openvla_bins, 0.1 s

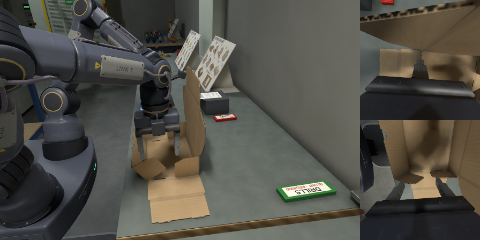R -56 89 656, 4 90 44, 98 -11 14, 84. L -18 -1 880, 37 82 45, 14 42 -89, 0. Base. Camera 462, -3 -90 -43

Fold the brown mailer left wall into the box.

131 128 129 128 128 128 194 128 128 128 128 128 128 1 128 128 128
